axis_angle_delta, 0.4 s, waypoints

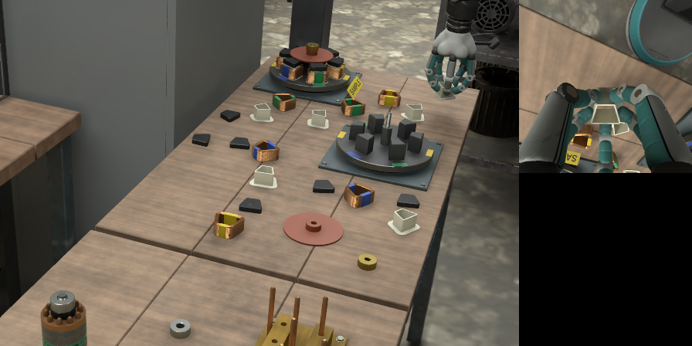R 355 -371 935, 0 0 -100, 52 85 0, 32, tips 0 -23 146, 22 -7 146, 15 20 146, -14 20 147, -24 -8 146. Base. Camera 219 1644 1707, 26 -84 -47, -94 -32 6

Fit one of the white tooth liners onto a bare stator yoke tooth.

position: 6.5 13.2 6.6; rotation: 0.03 -0.04 -1.00 9.2; gripper: 1.8; thumb: 0.0 0.7 -0.3; index: -0.8 0.3 -0.4; middle: -0.6 -0.7 -0.4; ring: 0.6 -0.9 -0.5; little: 0.9 0.4 -0.4
base: 0.0 0.0 0.0
